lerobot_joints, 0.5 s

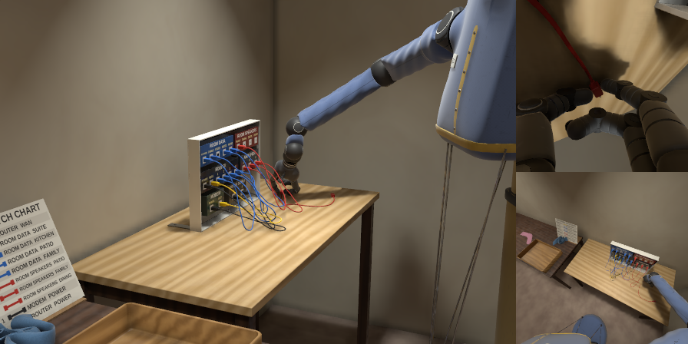R joints 31 72 -62 85 -50 -51 120, 605 -867 843, 15 -61 -78, 83 -36 44, 0, tips 0 -25 165, 15 7 175, -15 -25 119. Torso joints 919. Base. Camera 826 1847 1573, -4 -97 -23, -100 4 0
{"j1.pos": 30.8, "j2.pos": 72.5, "j3.pos": -61.8, "j4.pos": 84.7, "j5.pos": -50.1, "j6.pos": -51.0, "j7.pos": 119.9, "grip.pos": 0, "thumb_x.pos": 0.0, "thumb_y.pos": -24.8, "thumb_z.pos": 164.7, "index_x.pos": 15.2, "index_y.pos": 7.3, "index_z.pos": 175.0, "middle_x.pos": -15.2, "middle_y.pos": -25.4, "middle_z.pos": 118.8, "t1.pos": 919.4, "forward.pos": 0.0, "left.pos": 0.0, "turn_left.pos": 0.0}

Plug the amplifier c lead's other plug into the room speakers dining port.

{"j1.pos": 30.8, "j2.pos": 72.5, "j3.pos": -61.8, "j4.pos": 84.7, "j5.pos": -50.0, "j6.pos": -51.0, "j7.pos": 119.9, "grip.pos": 0, "thumb_x.pos": 0.0, "thumb_y.pos": -21.6, "thumb_z.pos": 167.7, "index_x.pos": 15.2, "index_y.pos": -22.0, "index_z.pos": 155.3, "middle_x.pos": -15.2, "middle_y.pos": -25.4, "middle_z.pos": 118.6, "t1.pos": 919.4, "forward.pos": 0.0, "left.pos": 0.0, "turn_left.pos": 0.0}
